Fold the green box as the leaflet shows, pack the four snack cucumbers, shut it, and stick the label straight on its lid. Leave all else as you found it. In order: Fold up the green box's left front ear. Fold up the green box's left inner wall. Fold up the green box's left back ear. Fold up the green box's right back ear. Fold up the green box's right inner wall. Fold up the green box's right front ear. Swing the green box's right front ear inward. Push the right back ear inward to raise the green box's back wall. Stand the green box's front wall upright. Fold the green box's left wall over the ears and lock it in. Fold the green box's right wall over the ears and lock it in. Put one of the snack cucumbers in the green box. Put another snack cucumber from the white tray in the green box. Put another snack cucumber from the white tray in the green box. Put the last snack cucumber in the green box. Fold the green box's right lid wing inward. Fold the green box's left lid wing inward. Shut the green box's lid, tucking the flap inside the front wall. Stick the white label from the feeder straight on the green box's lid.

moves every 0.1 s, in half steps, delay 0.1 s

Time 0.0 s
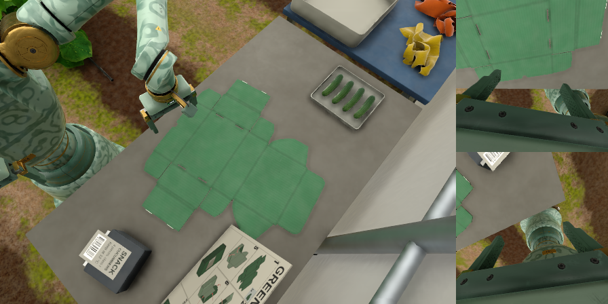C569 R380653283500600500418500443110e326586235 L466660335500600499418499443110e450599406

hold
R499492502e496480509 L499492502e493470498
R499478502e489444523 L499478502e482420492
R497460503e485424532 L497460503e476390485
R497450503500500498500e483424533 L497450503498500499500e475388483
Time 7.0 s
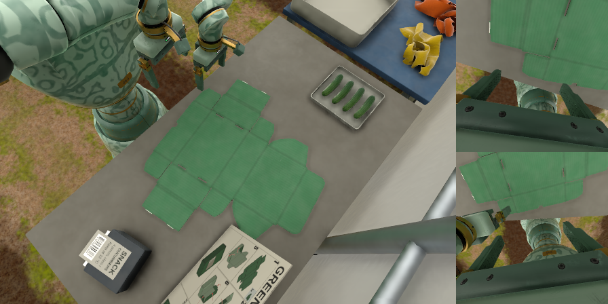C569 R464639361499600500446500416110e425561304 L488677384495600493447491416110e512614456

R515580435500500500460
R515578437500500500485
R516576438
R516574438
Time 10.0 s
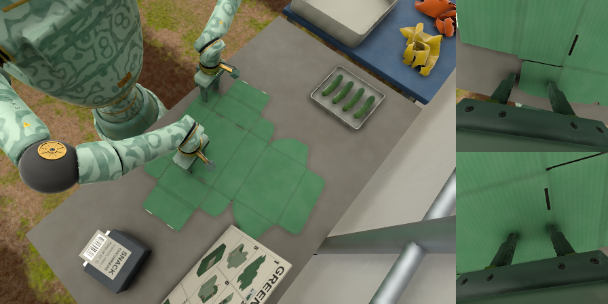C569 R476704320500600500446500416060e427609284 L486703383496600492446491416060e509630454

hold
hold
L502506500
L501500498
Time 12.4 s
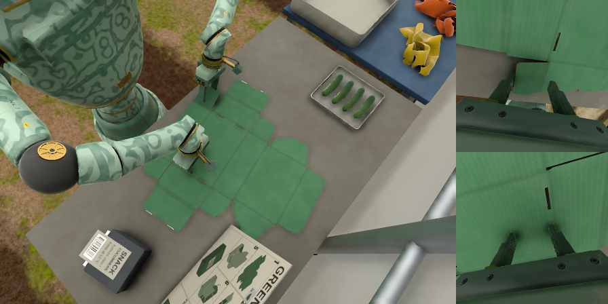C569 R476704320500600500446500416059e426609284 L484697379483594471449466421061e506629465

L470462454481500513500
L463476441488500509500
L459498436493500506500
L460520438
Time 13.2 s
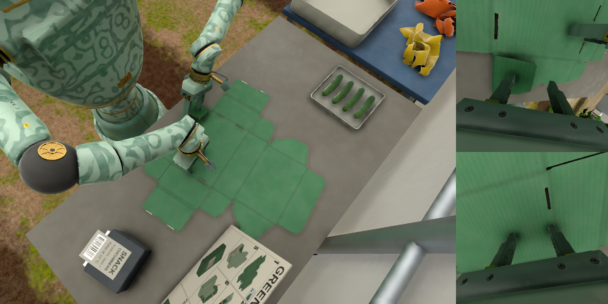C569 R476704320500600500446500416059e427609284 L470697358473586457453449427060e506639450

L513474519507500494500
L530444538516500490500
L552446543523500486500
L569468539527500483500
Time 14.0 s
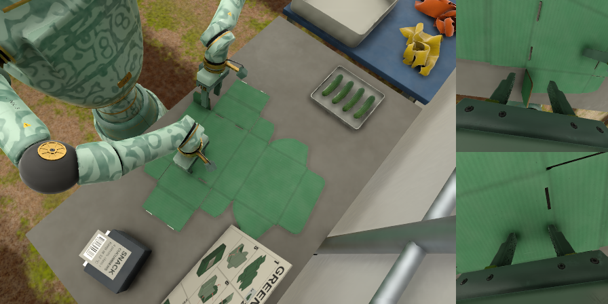C569 R476704320500600500446500416059e427609284 L490687368487597479447475419060e511624451

L595516559511500493500
L595516559511500493500
L593518559513498493500
L586516555511498493500
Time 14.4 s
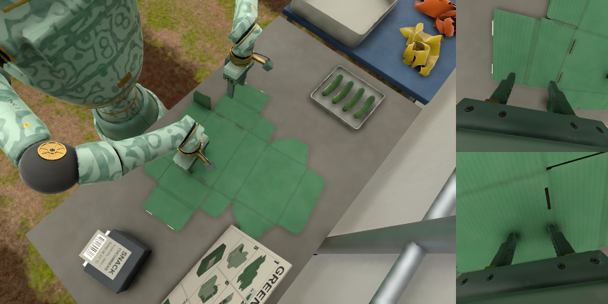C569 R476704320500600500446500416059e426609284 L513690382493599488446486417060e510621460

L554510534507500494500
L519502512
L502500500
hold
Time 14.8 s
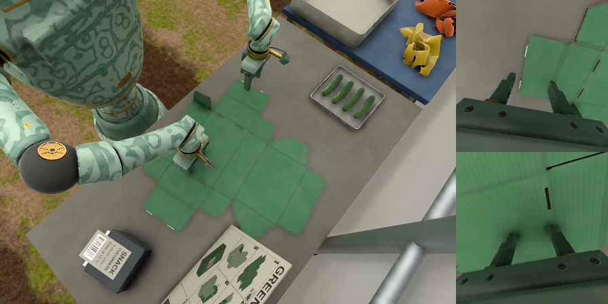C569 R476704320500600500446500416059e426609284 L523692389495600492446491416060e509621462

hold
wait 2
L501502498
hold
hold
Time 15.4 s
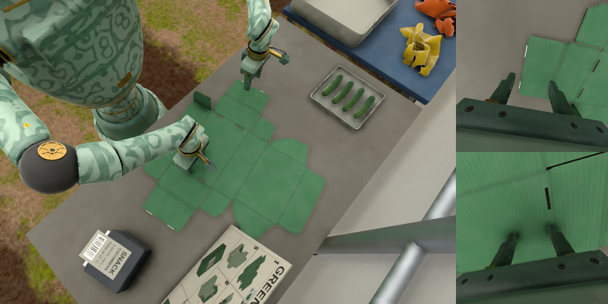C569 R476704320500600500446500416059e427609284 L523692388496600492446491416060e509621461

hold
L497528497
L496554493
L499556494500498500500
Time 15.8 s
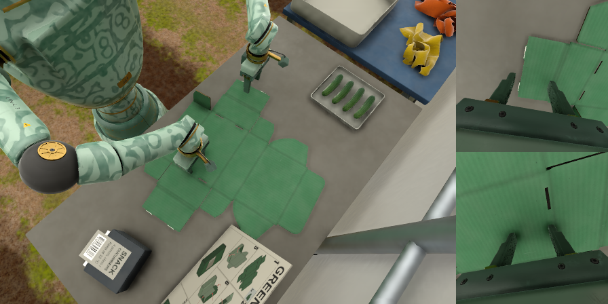C569 R476704320500600500446500416059e427609284 L522696388496600492446491416060e509622461

L499542494
L493522489
L490506486500500500500
L493502487
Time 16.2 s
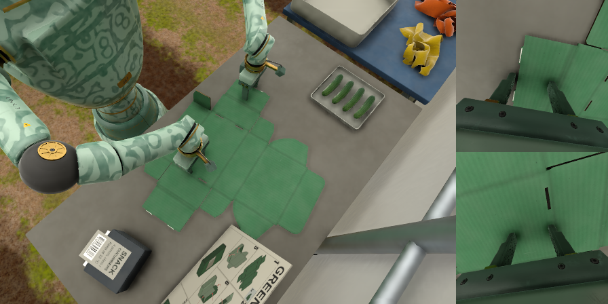C569 R476704320500600500446500416059e427609284 L521703386496600493447492416061e509627457

L496500491
L496490493e502490500
L496476491497500503500e503482503
L493462487495500503500
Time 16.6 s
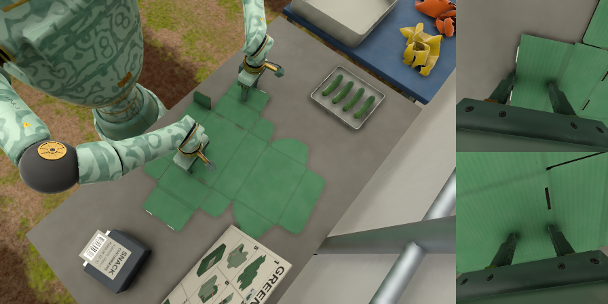C569 R476704320500600500446500416059e426609284 L521701385496600493447492415062e509625457

L489454482495500503500
L483452473493502504500
L483460473493502506500
L500488498489500507500
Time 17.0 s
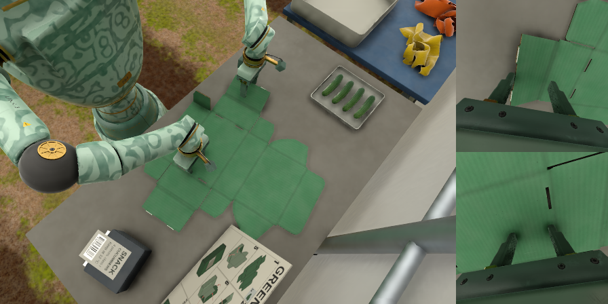C569 R476704320500600500446500416059e426609284 L519691382494599490447488416062e510621457

L516520525486500510500
L520546530484500510500
L513554519486500510500
L499536496491500506500
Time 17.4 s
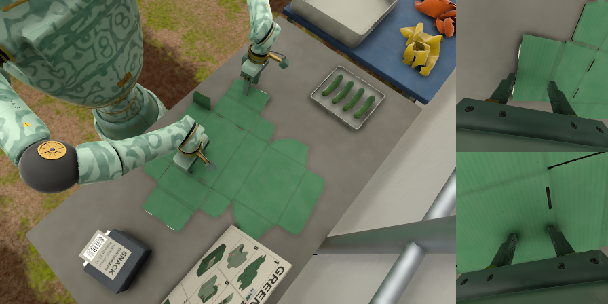C569 R476704320500600500446500416059e426609284 L521699386487597480448476418060e508625464

L486508479495500503500
L486478477487500507500
L484456477477500514500
L478446468471500517500
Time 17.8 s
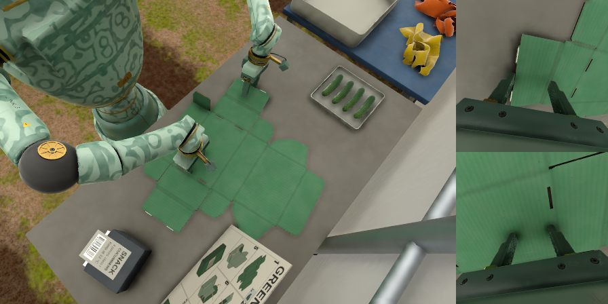C569 R476704320500600500446500416058e426609284 L520696384483594471450467420063e507625466

L471448458472500519500
L463460443479500515500
L457476432488502509500
L453500427493502504500
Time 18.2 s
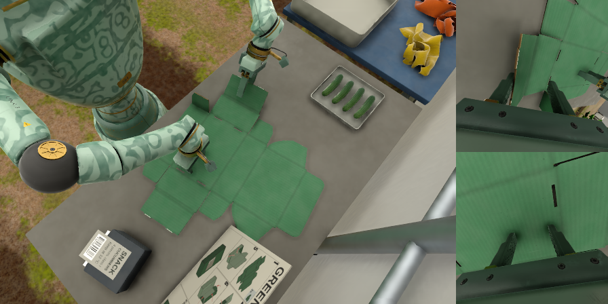C569 R476704320500600500446500416059e426609284 L513687373474587458454451426061e507626464

L454524431
L461544444
L472554460
L485540479
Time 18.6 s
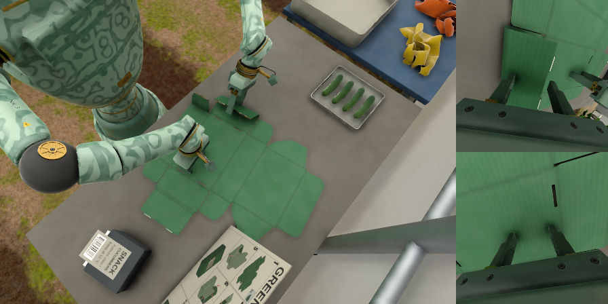C569 R476704320500600500446500416059e427609284 L506695361474586457453450427061e508632454

L497514495
L510476516505500497500
L525446535515498492500
L544450545520498489500e515446513
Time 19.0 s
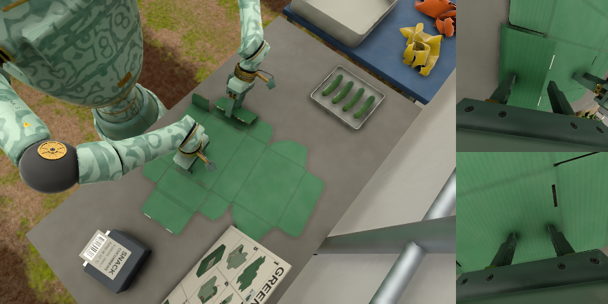C569 R476704320500600500446500416059e427609284 L506693363476588460452453426060e508631454

L562472542523500486500
L580484509519500487500
L588488474514500490500
L584492457515500492500
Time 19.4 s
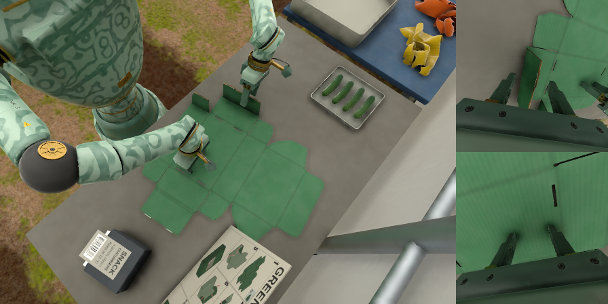C569 R476704320500600500446500416059e427609284 L523687366484595474449470419060e512622449

L572500451516500490500
L544520446523500484500
L518536446526500481500
L504526466518500487500
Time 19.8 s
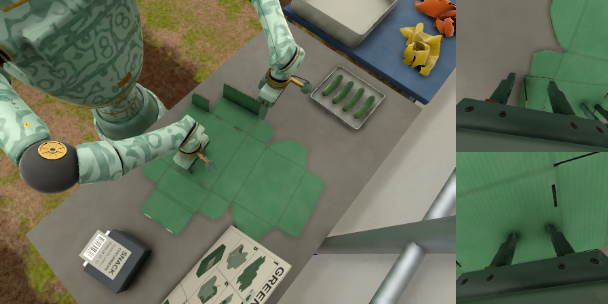C569 R476704320500600500446500416059e427609284 L533690357491599487447485416060e512621433

L501510489
hold
hold
L494528485500498498500
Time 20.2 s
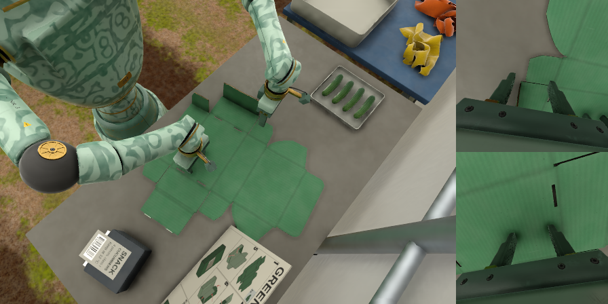C569 R476704320500600500446500416059e427609284 L533692354495600492447491416060e510622424

L490552476
L491556480
L495544487
L493524487
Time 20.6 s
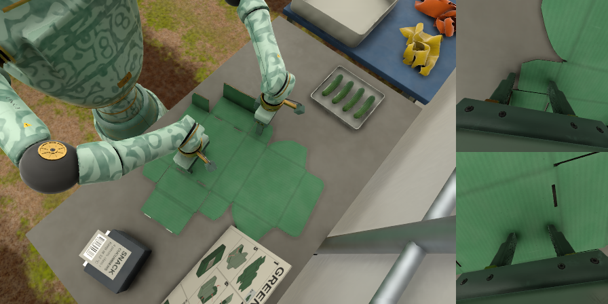C569 R476704320500600500446500416059e427609284 L532703350496600492448491415060e507628418

L490508484
L490502486500500500500
L493500489
L493490489
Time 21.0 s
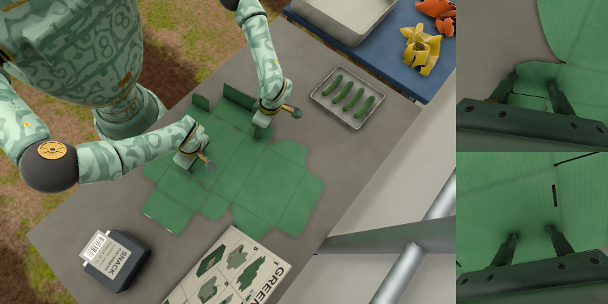C569 R476704320500600500446500416059e427609284 L531703349497600494448493415062e506628416

L493478487497500503500
L490464486495500503500
L485458481493500506500
L481456474493500506500
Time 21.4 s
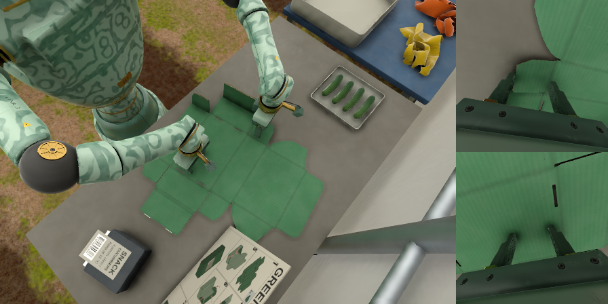C569 R476704320500600500446500416059e426609284 L530698348496600492448491415062e507626417

L481462474493500506500
L495488497488500509500
L512520524484500510500
L517544529484500510500e504526542
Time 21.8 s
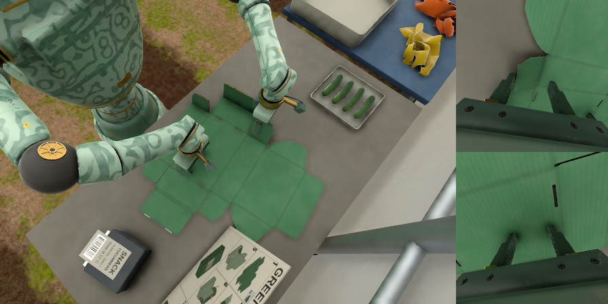C569 R476704320500600500446500416059e427609284 L529693346492599487448484416060e508623419

L513552519486500510500
L497534497
L486508479497500503500
L486482477487500507500
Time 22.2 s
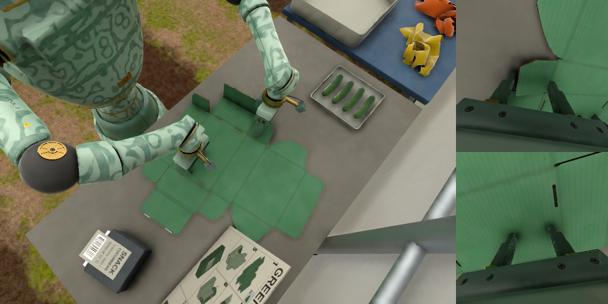C569 R476704320500600500446500416059e426609284 L530701348487597479449475418060e508629424

L487462482477500514500
L482454476473500517500
L477454466475500516500
L472462453481500513500
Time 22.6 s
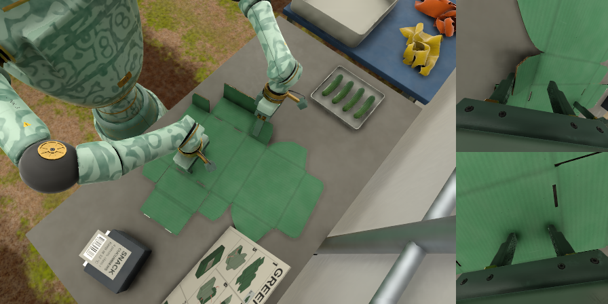C569 R476704320500600500446500416059e426609284 L528693344479591464452458423061e509629427

L465478443488500509500
L459500436493500506500
L460520438
L467540448
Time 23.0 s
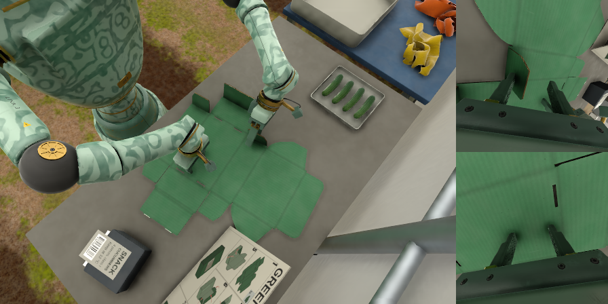C569 R476704320500600500446500416059e427609284 L519691330473586457455449426060e506631419

L476548461
L486536479
L497512497500500498500
L510478516505500495500
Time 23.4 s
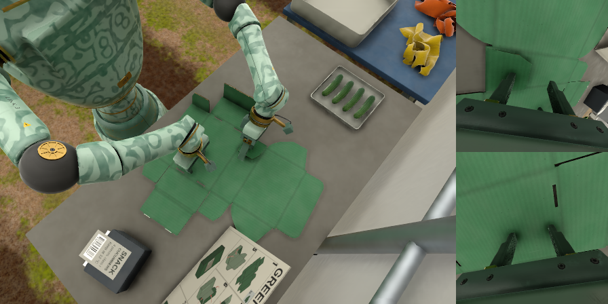C569 R476704320500600500446500416059e427609284 L516697325474586457455449426060e503635413

L522450532511498493500e527458526
L534452547518498489500
L537468557525500486500
L525472541527500485500
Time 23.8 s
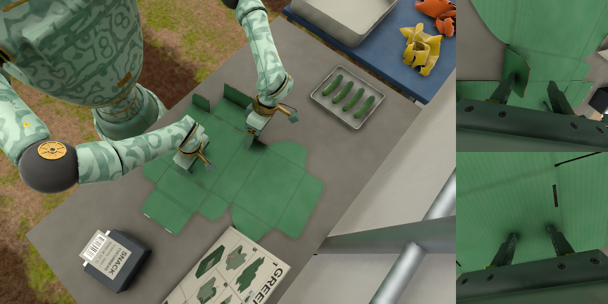C569 R476704320500600500446500416059e426609284 L521688334481593468452463421060e508626419

L510468522527500483500
L501464514529500483500
L500466510527500485500
L501480506516500490500
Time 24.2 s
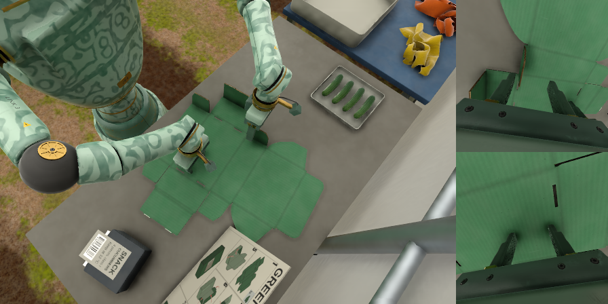C569 R476704320500600500446500416059e427609284 L522681338493599488449486415060e508617414

L502494501
L502500501
hold
R495508497 L494500501502500500540
